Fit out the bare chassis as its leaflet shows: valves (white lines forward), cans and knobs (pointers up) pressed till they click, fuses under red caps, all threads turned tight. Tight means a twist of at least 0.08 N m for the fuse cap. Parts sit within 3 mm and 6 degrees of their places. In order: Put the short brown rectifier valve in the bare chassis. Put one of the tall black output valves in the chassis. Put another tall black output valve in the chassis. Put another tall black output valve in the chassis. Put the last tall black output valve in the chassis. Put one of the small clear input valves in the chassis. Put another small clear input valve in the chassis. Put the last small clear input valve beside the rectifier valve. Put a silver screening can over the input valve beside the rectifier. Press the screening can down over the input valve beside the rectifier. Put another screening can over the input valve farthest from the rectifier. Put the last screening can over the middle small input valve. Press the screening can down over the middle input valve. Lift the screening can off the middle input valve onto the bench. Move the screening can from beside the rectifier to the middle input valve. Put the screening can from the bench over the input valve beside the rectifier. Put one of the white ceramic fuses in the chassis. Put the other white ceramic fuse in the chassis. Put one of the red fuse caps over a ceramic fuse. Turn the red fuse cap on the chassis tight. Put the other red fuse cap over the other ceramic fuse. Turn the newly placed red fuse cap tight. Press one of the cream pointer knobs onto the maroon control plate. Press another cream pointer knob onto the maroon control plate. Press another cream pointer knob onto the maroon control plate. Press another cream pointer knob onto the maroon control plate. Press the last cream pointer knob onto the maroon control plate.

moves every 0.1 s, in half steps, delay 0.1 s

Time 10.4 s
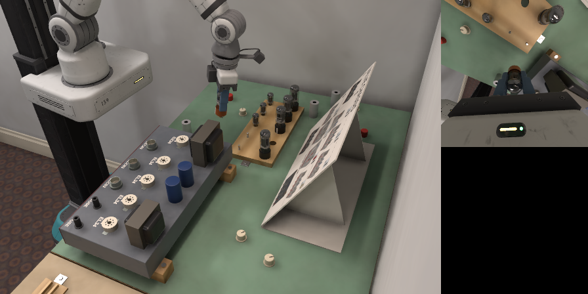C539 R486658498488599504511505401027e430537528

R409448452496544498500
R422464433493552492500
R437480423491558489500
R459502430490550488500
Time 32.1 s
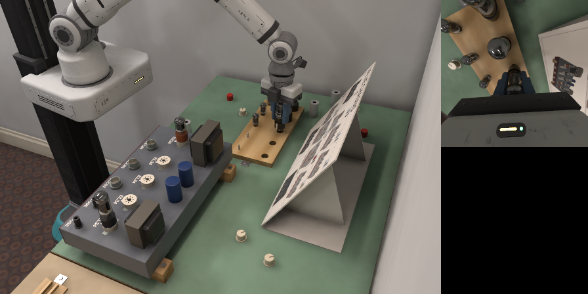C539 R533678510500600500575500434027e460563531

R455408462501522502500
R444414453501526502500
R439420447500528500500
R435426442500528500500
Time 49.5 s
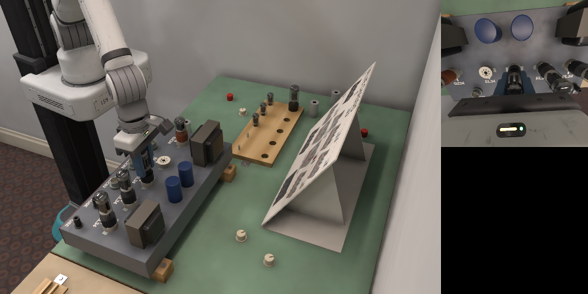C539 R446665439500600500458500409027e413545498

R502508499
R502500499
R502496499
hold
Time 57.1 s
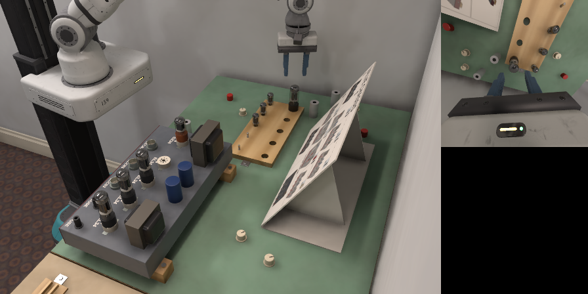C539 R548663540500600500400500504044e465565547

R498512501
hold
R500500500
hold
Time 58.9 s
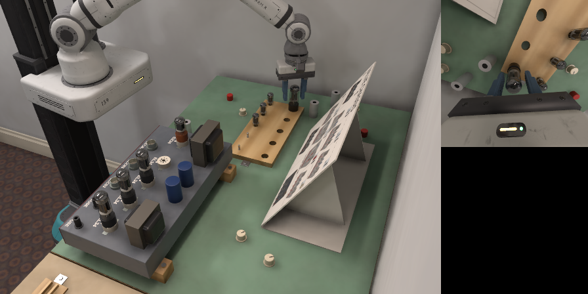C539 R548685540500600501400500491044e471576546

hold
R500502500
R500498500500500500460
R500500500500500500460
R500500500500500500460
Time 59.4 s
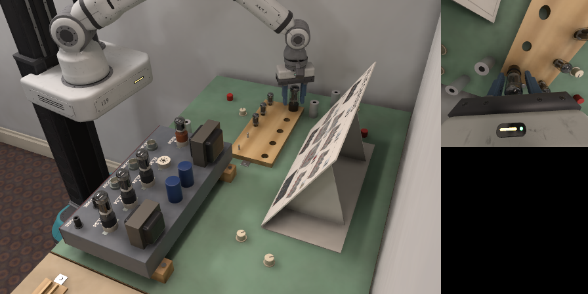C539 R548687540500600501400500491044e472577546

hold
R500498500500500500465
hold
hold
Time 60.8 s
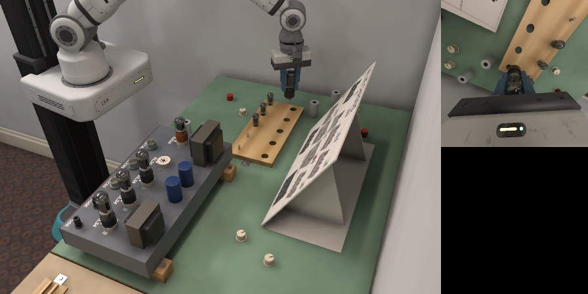C539 R540668533501600501402501482027e461561543

R434432438498476501500
R430438436498474501500
R427442433500474500500
R425446430501474502500
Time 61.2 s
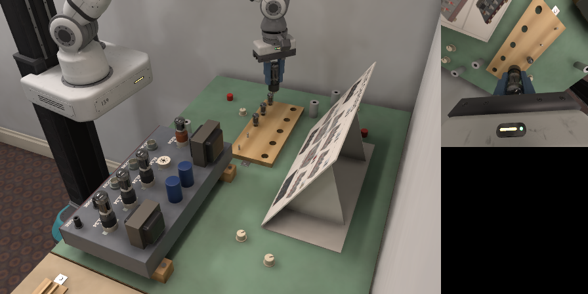C539 R526654519501600500406501465027e448548538

R425448430500472503500
R425452430498472501500
R422456430500472500500
R419460427500472500500
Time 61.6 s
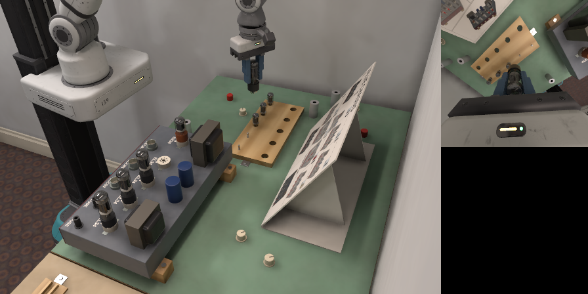C539 R509644505501600501416501446027e435539533

R419464427498470501500
R418468428498470501500
R416472427498472501500
R415478425498472501500
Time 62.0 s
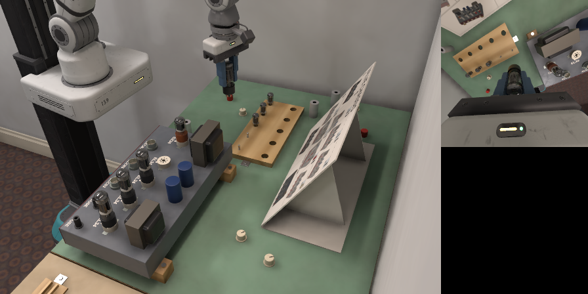C539 R492638489501600500429501430027e423533530

R415482425498472501500
R415488425500474500500
R415494425500474500500
R415504425498476501500
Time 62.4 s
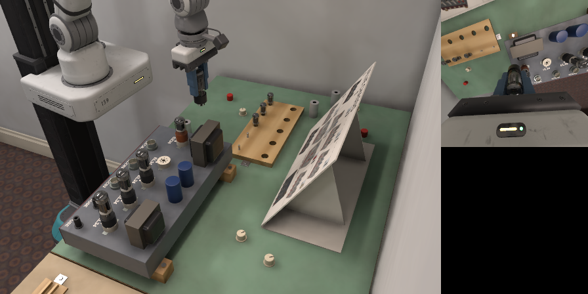C539 R474635474501600501444501417027e414531526

R416514427498478501500
R419532433500482503500
R427548439500484503500
R450560456
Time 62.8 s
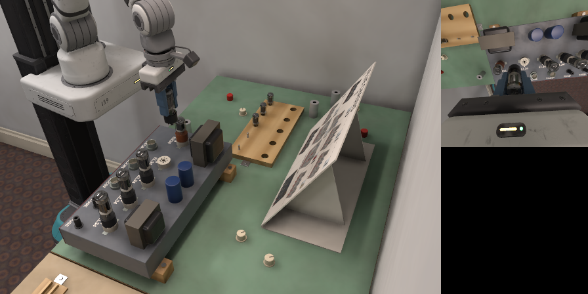C539 R458641459500600501456501410027e410532520

R471564475
R488550492
R496530498
hold
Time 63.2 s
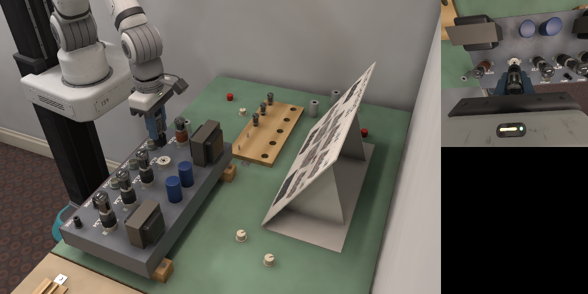C539 R454652456500600501457500410027e411535514

R501502502
hold
hold
R500500500
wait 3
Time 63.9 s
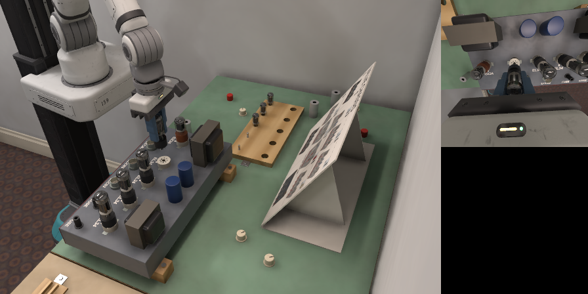C539 R454652456500600500457500410027e412535514

R500516500
R502534499
R502544499
R502542499
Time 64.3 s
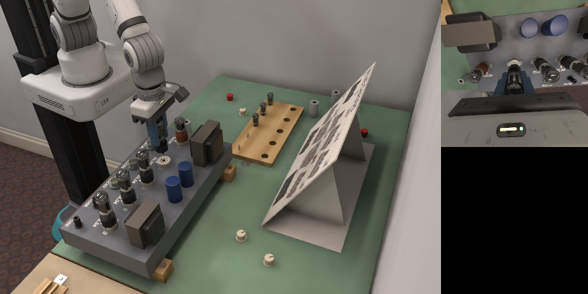C539 R454658456499600501457500410027e414537511

R500530500
R498520501
R500516500499500498500
R500520500
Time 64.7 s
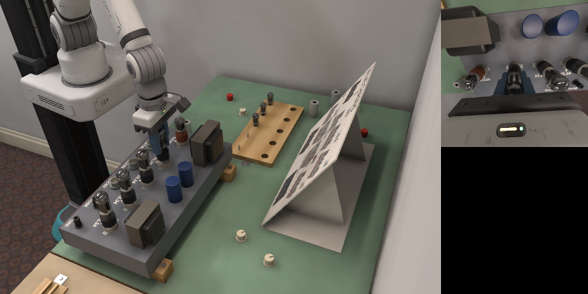C539 R454663456500600500457500410027e415539509

R502518499
R502520499
R502526499
R502530499
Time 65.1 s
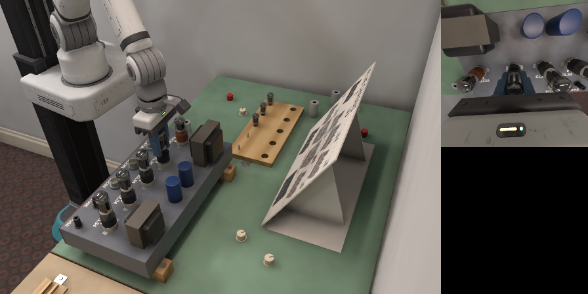C539 R454665456500600500457500410027e416540508

R500528500
R500532500
hold
R500534500
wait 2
R500520500
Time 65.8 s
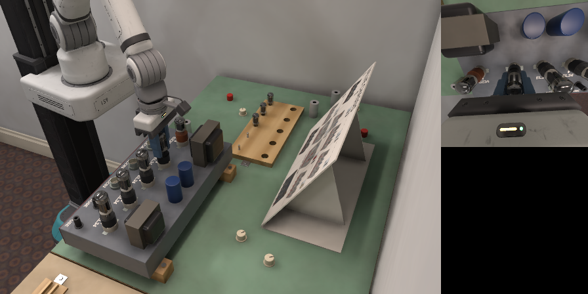C539 R454665456500600500457500410027e416540507

R500508500
R500500500
R500496500
hold
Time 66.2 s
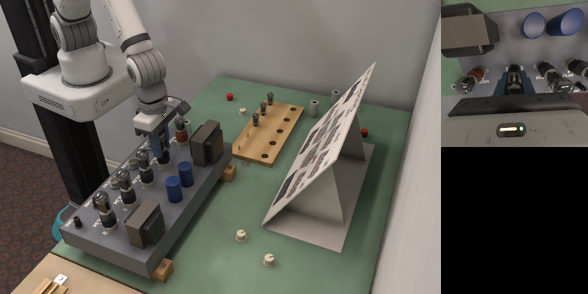C539 R454665456500600500457500410027e416540508

hold
R500496500500500500513
hold
R500496500
hold
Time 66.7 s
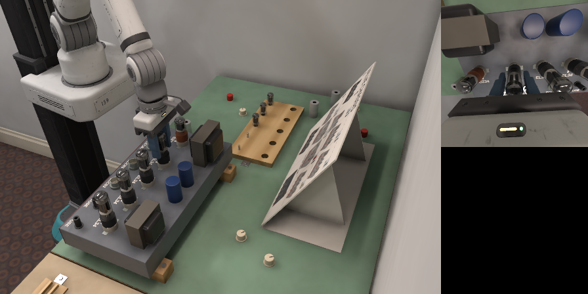C539 R454664456500600500457500410040e416540508

hold
hold
R500486500
R500468500
R500442500
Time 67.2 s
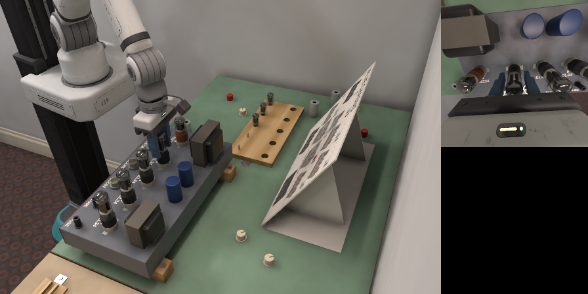C539 R454662456500600500457500410040e415538510

R500424500
R503416503
R509422511500500500495
R528440529
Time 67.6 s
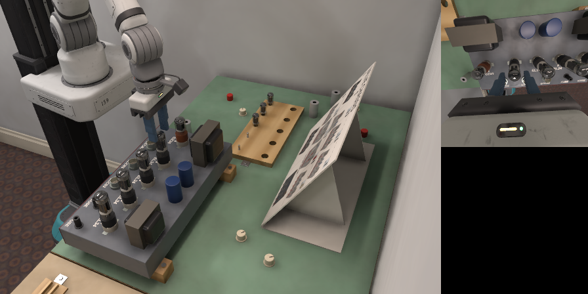C539 R454647456500600500457500410040e410533517

R549462548
R566486565
R574502574
R576516580
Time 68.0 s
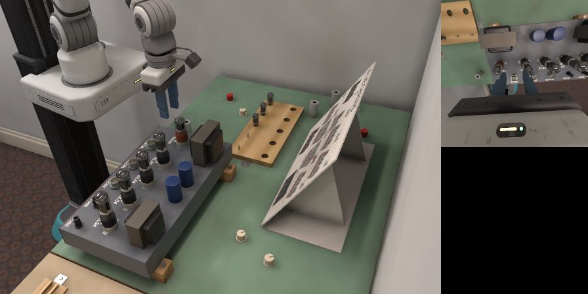C539 R465640467500600500457500410035e413531524

R576522580
R576528577
R575532575
R575536575502500499500
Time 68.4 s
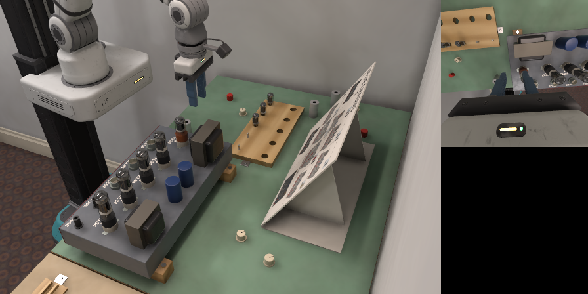C539 R481645484500600500457499410035e421533528

R572538575
R572540575
R574542574
R572544572
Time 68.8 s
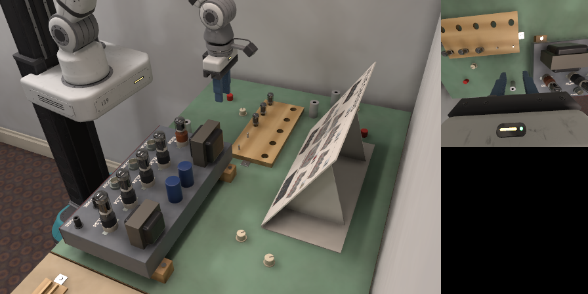C539 R496653499500600500457500410035e433538531

R570548572
R567554569
R562560563
R545564546
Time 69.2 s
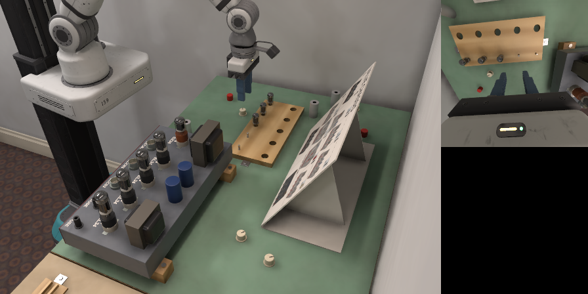C539 R511664514500600500457500410035e446547535

R528562529
R512546514
R504528505
R498512501
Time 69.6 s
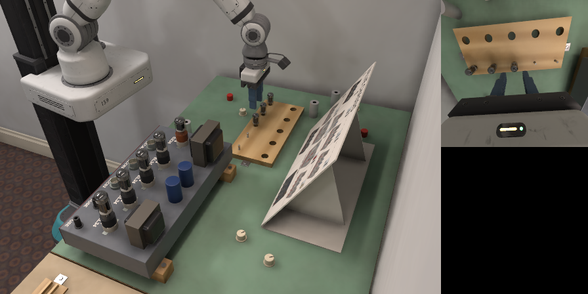C539 R516675520500600500457500410035e452552536

hold
hold
hold
hold
R499514498
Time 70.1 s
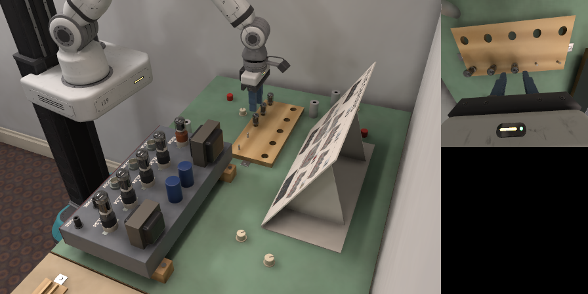C539 R516676520500600500457500410035e452553536

R499530498
R499550498
R500558500
R498548501
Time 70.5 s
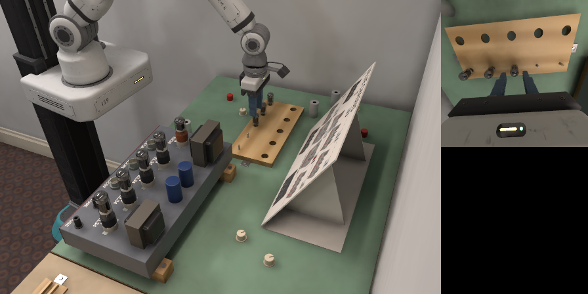C539 R516683519500600500457500410035e457558535

R500530500
R500512500
hold
hold
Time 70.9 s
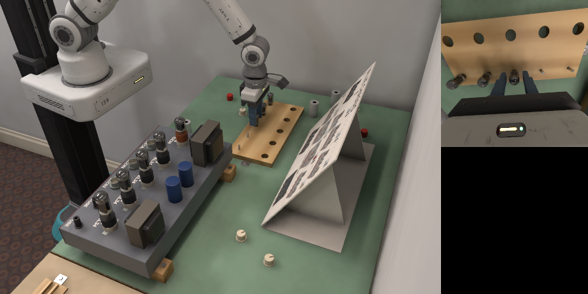C539 R516689519500600500457500410035e458560534

R497500500500500500465
hold
R500500500
hold
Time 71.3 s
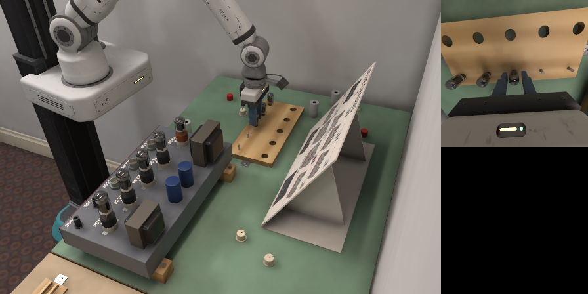C539 R516689519500600500457500410021e458560534

hold
hold
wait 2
R500484500
R496466498
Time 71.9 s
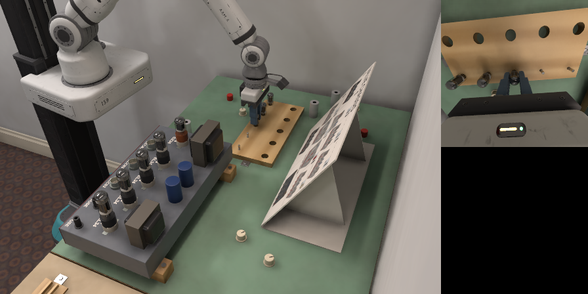C539 R516689519500600500457500410019e458559534

R484440490
R472422479
R457412468
R442416460
